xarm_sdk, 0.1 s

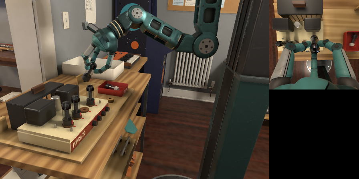R 443 79 1024, 49 -4 -87, -50 -83 -24, 21, tips 0 -18 151, 17 10 152, -17 10 151. Base. Camera 162 743 1223, 16 -92 -37, -98 -19 5
arm.set_servo_cartesian([443.1, 79.4, 1024.5, -164.5, -25.5, -37.6])
arm.set_gripper_position(123)
arm.move_thumb(0.0, -17.6, 151.2)
arm.move_index(17.2, 9.9, 151.6)
arm.move_middle(-16.8, 9.7, 151.0)
base.move(0.0, 0.0, 0.0)

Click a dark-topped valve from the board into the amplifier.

arm.set_servo_cartesian([449.0, 118.5, 1020.8, -167.5, -20.4, -36.1])
arm.set_gripper_position(87)
arm.move_thumb(0.0, 9.4, 135.2)
arm.move_index(-17.3, -10.1, 125.1)
arm.move_middle(15.7, -8.8, 126.0)
base.move(-0.2, 0.0, 0.0)
